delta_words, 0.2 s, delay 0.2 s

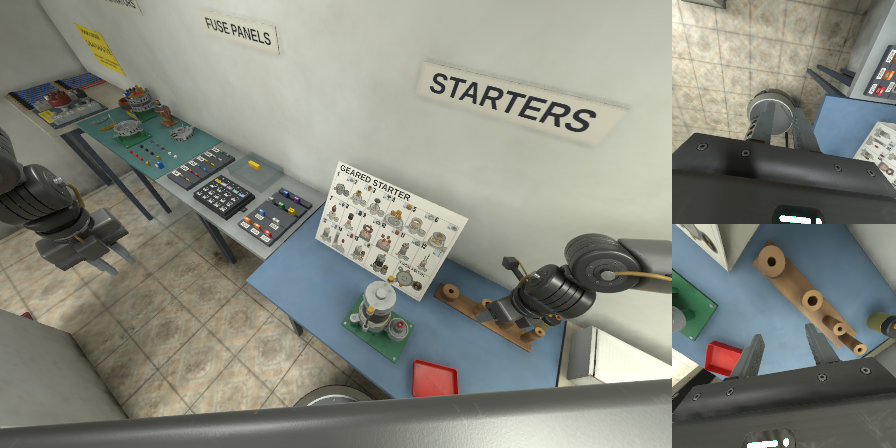R 393 637 221, -4 99 15, 94 -1 34, 58. L -462 474 270, 0 100 0, 65 0 76, 26. Base. Camera 775, 0 78 63, 100 0 0

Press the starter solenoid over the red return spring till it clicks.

R right 99 down 7 away 9 tipnear 4 cw 17 tipright 1 L right 0 B500500500
